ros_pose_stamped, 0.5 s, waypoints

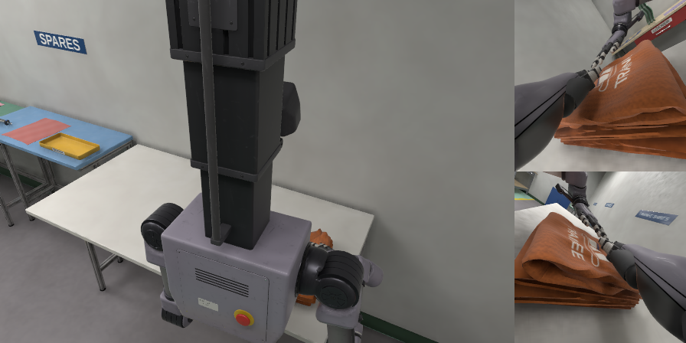R 431 -130 861, 19 38 -90, 42 80 43, 30, tips 57 104 74, 30 143 97, 5 155 100, -20 145 98, -44 122 86. L 433 99 859, 19 -38 -90, -41 81 -43, 29, tips 55 -104 75, 30 -143 97, 5 -153 102, -20 -145 98, -44 -122 85. Base. Camera -550 -254 1900, 79 31 -53, 37 -93 2
right_pose: {position: {x: 0.4315, y: -0.1304, z: 0.8613}, orientation: {x: 0.231, y: 0.948, z: 0.215, w: 0.049}}
right_gripper: {position: 0.0303}
right_thumb: {thumb_x: 0.0566, thumb_y: 0.1038, thumb_z: 0.0741}
right_index: {index_x: 0.0303, index_y: 0.1429, index_z: 0.0972}
right_middle: {middle_x: 0.0050, middle_y: 0.1552, middle_z: 0.1003}
right_ring: {ring_x: -0.0201, ring_y: 0.1448, ring_z: 0.0976}
right_little: {little_x: -0.0443, little_y: 0.1220, little_z: 0.0857}
left_pose: {position: {x: 0.4326, y: 0.0991, z: 0.8591}, orientation: {x: -0.226, y: 0.949, z: -0.214, w: 0.049}}
left_gripper: {position: 0.0292}
left_thumb: {thumb_x: 0.0553, thumb_y: -0.1039, thumb_z: 0.0746}
left_index: {index_x: 0.0303, index_y: -0.1434, index_z: 0.0967}
left_middle: {middle_x: 0.0050, middle_y: -0.1530, middle_z: 0.1020}
left_ring: {ring_x: -0.0201, ring_y: -0.1448, ring_z: 0.0975}
left_little: {little_x: -0.0443, little_y: -0.1221, little_z: 0.0852}
base: {forward: 0.0000, left: 0.0000, turn_left: 0.000}

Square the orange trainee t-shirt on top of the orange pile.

right_pose: {position: {x: 0.4293, y: -0.1299, z: 0.8594}, orientation: {x: 0.231, y: 0.948, z: 0.215, w: 0.049}}
right_gripper: {position: 0.0298}
right_thumb: {thumb_x: 0.0554, thumb_y: 0.1038, thumb_z: 0.0741}
right_index: {index_x: 0.0298, index_y: 0.1423, index_z: 0.0970}
right_middle: {middle_x: 0.0050, middle_y: 0.1555, middle_z: 0.1005}
right_ring: {ring_x: -0.0200, ring_y: 0.1448, ring_z: 0.0977}
right_little: {little_x: -0.0444, little_y: 0.1216, little_z: 0.0851}
left_pose: {position: {x: 0.4589, y: 0.0898, z: 0.8676}, orientation: {x: -0.191, y: 0.960, z: -0.200, w: 0.041}}
left_gripper: {position: 0.0288}
left_thumb: {thumb_x: 0.0552, thumb_y: -0.1040, thumb_z: 0.0746}
left_index: {index_x: 0.0299, index_y: -0.1426, index_z: 0.0975}
left_middle: {middle_x: 0.0050, middle_y: -0.1531, middle_z: 0.1018}
left_ring: {ring_x: -0.0200, ring_y: -0.1448, ring_z: 0.0976}
left_little: {little_x: -0.0439, little_y: -0.1214, little_z: 0.0860}
